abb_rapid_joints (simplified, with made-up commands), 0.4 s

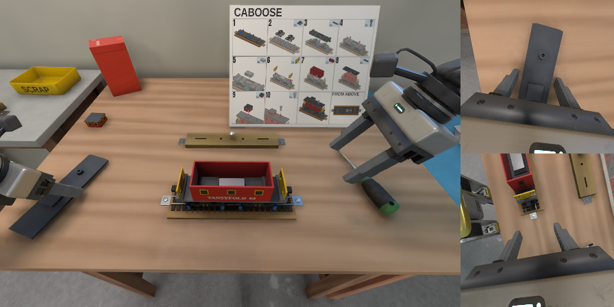R joints 54 69 -39 127 -75 89 -32, 339 -201 127, 2 44 -90, 100 -4 0, 65. L joints 97 100 -109 129 -104 60 13, 350 367 21, 36 -12 -92, -32 -95 0, 72. Torso joints 455. Base. Head 0 48. Camera 119 0 387, 67 0 -74, 0 -100 0
T_ROB_R: MoveAbsJ [53.9,68.5,-38.7,127.0,-75.5,89.1,-32.0], v10, fine, tool0;
T_ROB_R: g_MoveTo 64.7;
T_ROB_L: MoveAbsJ [96.8,99.9,-108.6,129.2,-103.5,59.5,13.2], v10, fine, tool0;
T_ROB_L: g_MoveTo 71.6;
Set_torso [455.2];
Set_base [0.0,0.0,0.0];
Set_head [-0.1,48.0];

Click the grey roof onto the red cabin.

T_ROB_L: MoveAbsJ [96.4,99.7,-109.0,129.0,-104.2,58.7,13.4], v10, fine, tool0;
T_ROB_L: g_MoveTo 68.6;
Set_base [-0.2,0.0,0.0];
